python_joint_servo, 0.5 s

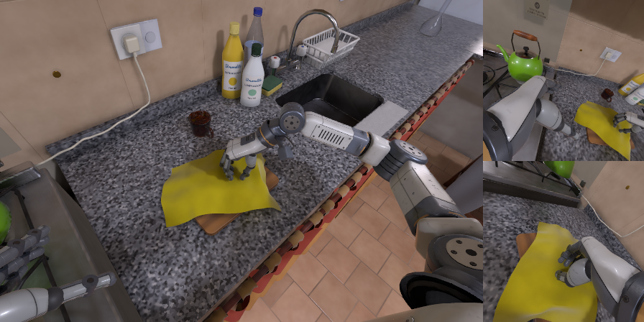R joints 61 57 -56 96 91 -62 -12, 484 -168 82, -6 13 -99, 71 71 5, 16, tips 15 31 125, 21 63 126, 4 63 126, -13 63 122, -27 65 109. L joints 34 50 13 132 73 -93 79, 416 189 289, 28 -75 -60, -93 -36 1, 96, tips 15 12 123, 21 -106 124, 4 -106 125, -13 -107 122, -28 -104 102. Torso joints 566. Camera 214 109 612, 44 -47 -77, -67 -74 7
right.servo_j([1.062, 0.991, -0.979, 1.668, 1.593, -1.090, -0.215])
right.gripper.move(0.016)
right.move_thumb(0.015, 0.031, 0.125)
right.move_index(0.021, 0.063, 0.126)
right.move_middle(0.004, 0.063, 0.126)
right.move_ring(-0.013, 0.063, 0.122)
right.move_little(-0.027, 0.065, 0.109)
left.servo_j([0.602, 0.876, 0.235, 2.295, 1.275, -1.620, 1.387])
left.gripper.move(0.096)
left.move_thumb(0.015, 0.012, 0.123)
left.move_index(0.021, -0.106, 0.124)
left.move_middle(0.004, -0.106, 0.125)
left.move_ring(-0.013, -0.107, 0.122)
left.move_little(-0.028, -0.104, 0.102)
torso.move(0.566)

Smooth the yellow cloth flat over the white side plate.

right.servo_j([1.047, 0.987, -0.982, 1.661, 1.587, -1.076, -0.226])
left.servo_j([0.603, 0.876, 0.232, 2.294, 1.275, -1.620, 1.387])
